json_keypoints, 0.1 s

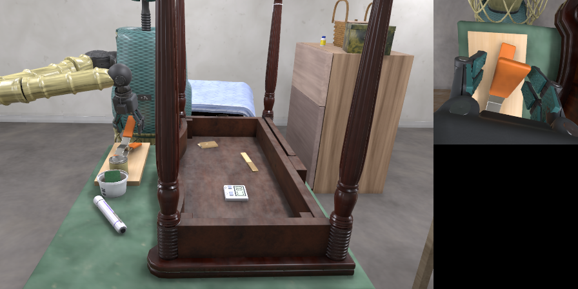R 394 -34 990, -28 8 -96, 24 97 1, 73. Camera 1775 209 1457, -93 7 -36, 6 100 4
{"arm": {"points": [428.2, -43.6, 1104.9, 383.3, -79.2, 989.8, 405.5, 10.8, 990.6]}}

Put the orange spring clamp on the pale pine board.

{}
